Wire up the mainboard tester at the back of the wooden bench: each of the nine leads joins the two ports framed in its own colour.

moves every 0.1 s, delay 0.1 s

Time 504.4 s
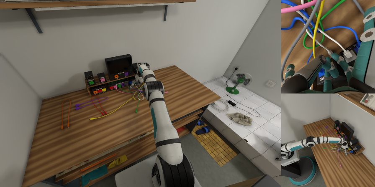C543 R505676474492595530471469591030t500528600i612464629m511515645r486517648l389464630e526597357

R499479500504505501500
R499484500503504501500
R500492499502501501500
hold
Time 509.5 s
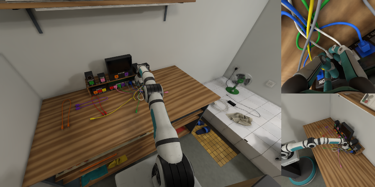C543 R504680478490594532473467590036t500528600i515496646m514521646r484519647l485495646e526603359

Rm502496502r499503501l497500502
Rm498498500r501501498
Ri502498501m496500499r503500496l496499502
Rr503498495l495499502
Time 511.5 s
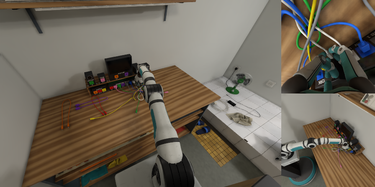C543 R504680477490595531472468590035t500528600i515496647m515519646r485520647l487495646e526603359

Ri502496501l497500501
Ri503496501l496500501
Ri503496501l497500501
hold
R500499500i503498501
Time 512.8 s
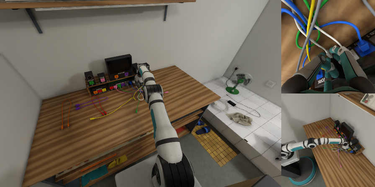C543 R504680478490595531472467590035t500528600i516498648m514520647r485520647l485495647e526604359

Rm499501499
Ri493501500m500500499r506491500l508503500
Rm493490500
Rl507502499
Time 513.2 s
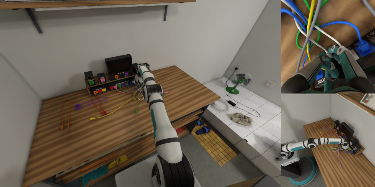C543 R504680478490595531472467590032t500528600i513496648m513519646r487517648l487496648e526604359

Ri493501498r504495499l506502498
Ri490502496r507494497l509503496
Ri487503494r510493495l512504494
Ri485504491r512492493l515505492
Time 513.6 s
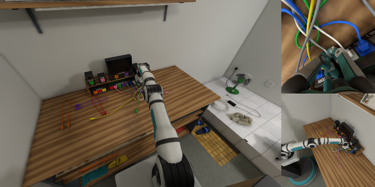C543 R504680478490595531472467590026t500528600i511496649m511513649r488513648l489496649e526604359

Ri483505489r514492491l517505489
Rr514492490l517505488
hold
hold
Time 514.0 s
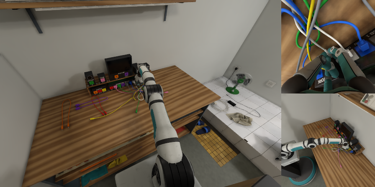C543 R504680478490595531472467590024t500528600i512497649m513513649r492512646l491497647e526604359

hold
R501497498
R501495498
R501492498
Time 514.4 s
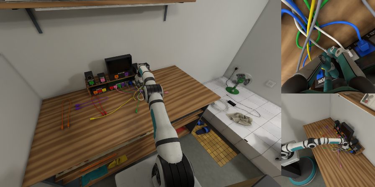C543 R504680478490595531472468590024t500528600i512497649m514512649r492512646l491498647e526604359

R501490497
R502485496
R502481495
R503478493
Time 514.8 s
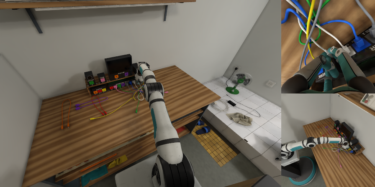C543 R504674477490595531472467590024t500528600i512497649m514512649r492512646l491498647e526600358

R503477491500500499500
R503474489500500494500
R502473488500499488500
R500476489501499484500
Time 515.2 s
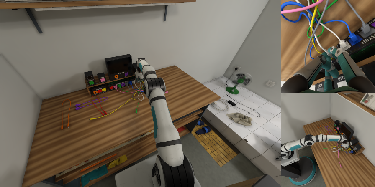C543 R505665473496595531470469590024t500528600i512497649m514512649r492512646l491498647e526590355

R499480490502499482500
R498483491502499482500
R498485492503499482500
R498488493503499482500
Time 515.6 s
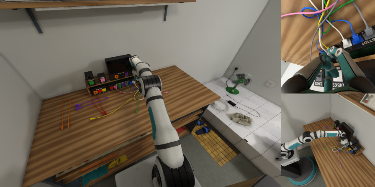C543 R506657470516593534462474589024t500528600i512497649m514512649r492512646l491498647e520584351

R498488494504499482500
R499489494504499482500
R498490494505499482500
R498491494505499482500
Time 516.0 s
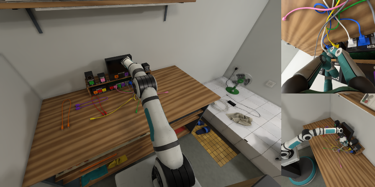C543 R506652467542582540454481587024t500528600i512497649m514512649r492511646l491498647e514582348

R498492495506498482500
R498493495506498482500
R498493495506497482500
R498494496507497482500
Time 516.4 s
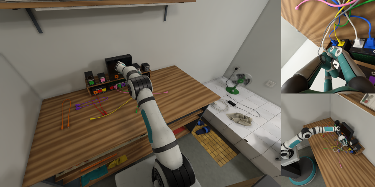C543 R505648466560564548447487584024t500528600i512497649m514512649r492511646l491498647e508582346

R498495496507496482500
R498496497507496483500
R497496497508495483500
R498497498508494483500
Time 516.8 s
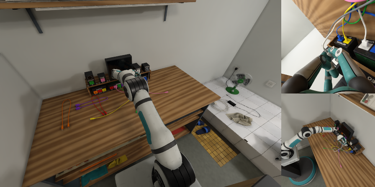C543 R504645465571541558439493579024t500528600i512497649m514512649r492511646l491498647e504583344

R498497499508494484500
R497498500508493485500
R497500502508492485500
R496501504509492486500
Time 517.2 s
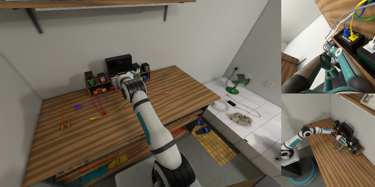C543 R502644465571520567432499573024t500528600i512497649m514512649r492511646l491498647e501584344

R495503507509493489500
R494505509507496494500
R496505510504498499500
R498503506
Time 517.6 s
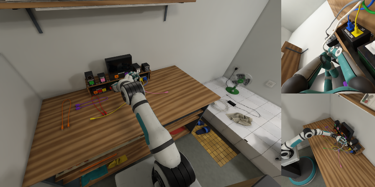C543 R499646469566500575425501566024t500528600i512497649m514512649r492511646l491498647e500591346

hold
hold
hold
hold
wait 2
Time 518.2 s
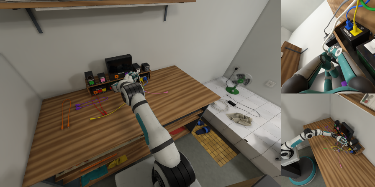C543 R499646470566500575425501566024t500528600i512497649m514512649r492511646l491498647e499593346

R502499500501500500500
hold
R502499499
hold
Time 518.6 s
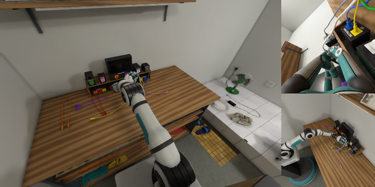C543 R499646470566499575425500566024t500528600i512497649m514512649r492511646l491498647e499593347

hold
hold
hold
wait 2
R506499503501499502500
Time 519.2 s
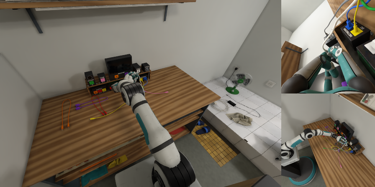C543 R499646470566499575425500566024t500528600i512497649m514512649r492511646l491498647e500593347

R512499507502498503500
R515499511502499502500
R513500512
R509501512500501500500
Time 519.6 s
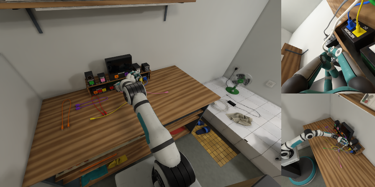C543 R503646474565499576424496565024t500528600i512497649m514512649r492511646l491498647e502593348

R507501510
R504500508500501500500
R502499506
R500499504
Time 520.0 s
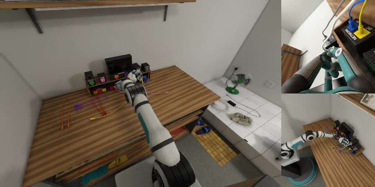C543 R505647478566499575425497566024t500528600i512497649m514512649r492511646l491498647e503598350

R499498503
R499499502
R500499502
R500499501
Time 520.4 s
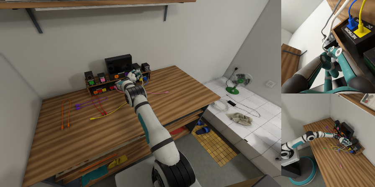C543 R505647480566499575425497566024t500528600i512497649m514512649r492511646l491498647e503600351

R500499501
R500499501
R500499502
R500499502
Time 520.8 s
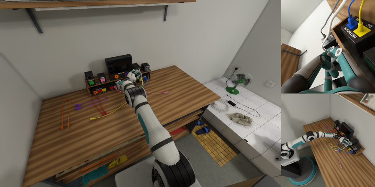C543 R504647480566499575425497566024t500528600i512497649m514512649r492511646l491498647e502602351

R500499502
R500499502
R500499502
hold
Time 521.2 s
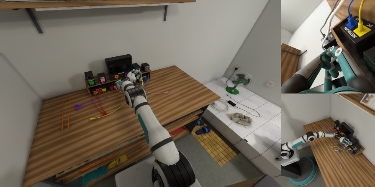C543 R504647481566499575425497566023t500528600i512496649m514511649r492510645l491497647e502603351

hold
hold
R499499501500498500500
R497499501
R498498500500497500500
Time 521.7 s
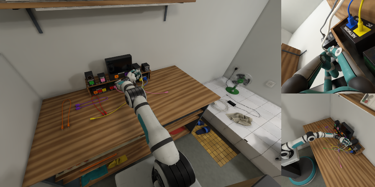C543 R504647481566499575425497566023t500528600i512495649m514511649r492510645l492496647e502603351

R499499499500497500500
R501499498500497500500
R501499497500497501500
hold
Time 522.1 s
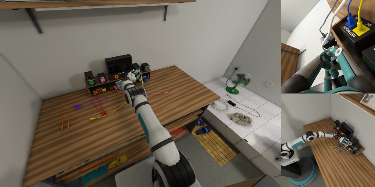C543 R503647481563499577423497563023t500528600i512496649m514511649r492510645l492496647e503600351

R501499498500499500500
hold
hold
Ri504499501m500499500r493509500l489496501
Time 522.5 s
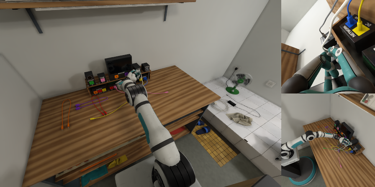C543 R504647481562499578422497562023t500528600i512496649m514512649r492511645l492497646e503598350

Ri505498501
Ri507497501r493509500l489496501
Ri504498500m499500500r493509499l491497500
Ri499500500r498503500l499500500
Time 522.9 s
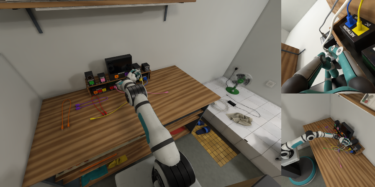C543 R503647480562499579421497562028t500528600i515495649m514511650r488517645l484494647e503598350

Rm500501500l502501500
Ri497501500r501501503l504501500
Rr503500503
Rr504499503
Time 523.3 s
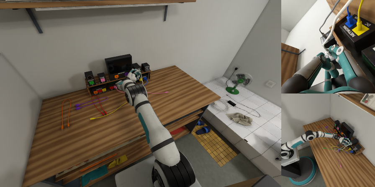C543 R503647480562499579421497562031t500528600i516495650m514512650r485520644l482494647e503598350

Ri497501499r505498501
R501499500i496502499r504498499
Ri496502498r501499497
Ri496502498r498500498
